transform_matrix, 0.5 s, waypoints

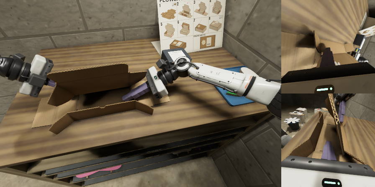R 478 40 839, -15 86 -48, 98 19 2, 0. L 509 232 874, 22 -64 -74, 52 -57 64, 0. Base. Head -3 50. Camera 143 -4 1263, 64 -3 -76, -5 -100 0
right matrix: -0.105 0.982 -0.155 0.478 0.470 0.186 0.863 0.040 0.877 0.018 -0.481 0.839; gripper: 0.000
left matrix: 0.826 0.519 0.221 0.509 0.526 -0.565 -0.636 0.232 -0.205 0.641 -0.740 0.874; gripper: 0.000
base: 0.000 0.000 0.000
head: -0.053 0.873

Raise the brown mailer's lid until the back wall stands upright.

right matrix: -0.101 0.982 -0.159 0.475 0.521 0.188 0.833 0.036 0.848 0.001 -0.531 0.813
left matrix: 0.769 0.415 0.487 0.601 0.639 -0.483 -0.599 0.277 -0.014 0.771 -0.636 0.874
head: -0.051 0.872
